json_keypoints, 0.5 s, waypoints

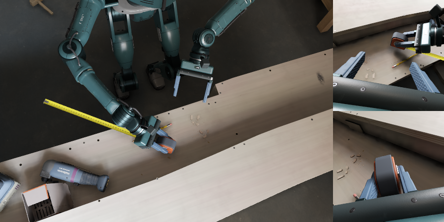R 697 -178 63, 53 63 -57, 76 -65 -1, 40. L 583 -59 180, 67 -39 -64, -53 -84 -5, 97. Camera 998 -440 1241, -33 24 -91, 35 93 12
{"right": {"points": [632.6, -253.6, 131.3, 674.0, -158.9, 63.3, 719.4, -197.9, 63.0]}, "left": {"points": [503.1, -12.8, 256.7, 552.0, -108.6, 177.7, 614.3, -9.9, 182.9]}}

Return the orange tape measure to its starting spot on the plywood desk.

{"right": {"points": [647.2, -347.8, 127.2, 711.0, -267.4, 59.2, 743.5, -311.9, 59.3]}, "left": {"points": [502.6, -13.3, 256.4, 552.4, -108.7, 177.4, 613.9, -9.6, 183.0]}}
